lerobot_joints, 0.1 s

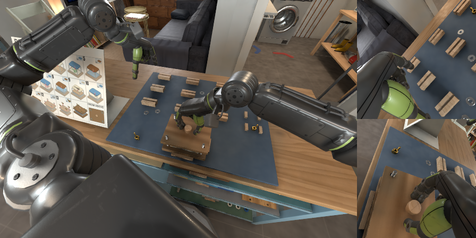R joints 87 0 -85 93 92 -58 -2, 328 194 91, -6 -2 -100, -9 100 -1, 37, tips 16 21 124, 23 73 126, 7 73 125, -10 41 66, -22 39 59. L joints 101 95 -77 117 83 -79 27, 391 446 195, 0 1 -100, -100 -9 0, 72, tips 15 12 123, 15 -105 124, 6 -44 74, -10 -40 66, -21 -39 60. Torso joints 319. Base. Head 38 50. Camera 82 50 483, 51 39 -77, 61 -79 0
{"right_j1.pos": 87.1, "right_j2.pos": 0.3, "right_j3.pos": -85.2, "right_j4.pos": 93.3, "right_j5.pos": 92.2, "right_j6.pos": -58.5, "right_j7.pos": -2.4, "right_grip.pos": 38, "right_thumb_x.pos": 15.5, "right_thumb_y.pos": 20.9, "right_thumb_z.pos": 124.3, "right_index_x.pos": 23.3, "right_index_y.pos": 72.6, "right_index_z.pos": 125.6, "right_middle_x.pos": 6.6, "right_middle_y.pos": 72.5, "right_middle_z.pos": 125.2, "right_ring_x.pos": -9.9, "right_ring_y.pos": 40.7, "right_ring_z.pos": 66.3, "right_little_x.pos": -21.6, "right_little_y.pos": 39.2, "right_little_z.pos": 59.5, "left_j1.pos": 101.0, "left_j2.pos": 95.1, "left_j3.pos": -76.8, "left_j4.pos": 116.9, "left_j5.pos": 82.8, "left_j6.pos": -79.5, "left_j7.pos": 26.7, "left_grip.pos": 75, "left_thumb_x.pos": 14.7, "left_thumb_y.pos": 12.1, "left_thumb_z.pos": 123.0, "left_index_x.pos": 14.8, "left_index_y.pos": -105.2, "left_index_z.pos": 123.6, "left_middle_x.pos": 6.2, "left_middle_y.pos": -43.7, "left_middle_z.pos": 74.3, "left_ring_x.pos": -9.9, "left_ring_y.pos": -39.9, "left_ring_z.pos": 65.9, "left_little_x.pos": -21.5, "left_little_y.pos": -38.9, "left_little_z.pos": 59.7, "t1.pos": 318.8, "forward.pos": 0.0, "left.pos": 0.0, "turn_left.pos": 0.0, "pan.pos": 37.6, "tilt.pos": 50.3}

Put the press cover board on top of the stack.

{"right_j1.pos": 87.0, "right_j2.pos": 0.3, "right_j3.pos": -85.2, "right_j4.pos": 93.3, "right_j5.pos": 92.2, "right_j6.pos": -58.5, "right_j7.pos": -2.4, "right_grip.pos": 38, "right_thumb_x.pos": 15.6, "right_thumb_y.pos": 21.1, "right_thumb_z.pos": 124.3, "right_index_x.pos": 23.3, "right_index_y.pos": 72.5, "right_index_z.pos": 125.7, "right_middle_x.pos": 6.9, "right_middle_y.pos": 72.6, "right_middle_z.pos": 125.2, "right_ring_x.pos": -9.9, "right_ring_y.pos": 40.7, "right_ring_z.pos": 66.4, "right_little_x.pos": -21.4, "right_little_y.pos": 39.2, "right_little_z.pos": 59.5, "left_j1.pos": 100.0, "left_j2.pos": 86.3, "left_j3.pos": -75.8, "left_j4.pos": 111.3, "left_j5.pos": 78.0, "left_j6.pos": -81.5, "left_j7.pos": 31.8, "left_grip.pos": 74, "left_thumb_x.pos": 14.8, "left_thumb_y.pos": 12.2, "left_thumb_z.pos": 123.1, "left_index_x.pos": 14.7, "left_index_y.pos": -105.2, "left_index_z.pos": 123.6, "left_middle_x.pos": 6.6, "left_middle_y.pos": -43.7, "left_middle_z.pos": 74.1, "left_ring_x.pos": -10.0, "left_ring_y.pos": -39.9, "left_ring_z.pos": 66.0, "left_little_x.pos": -21.2, "left_little_y.pos": -38.9, "left_little_z.pos": 59.8, "t1.pos": 318.8, "forward.pos": 0.1, "left.pos": -0.1, "turn_left.pos": 0.0, "pan.pos": 37.6, "tilt.pos": 50.3}
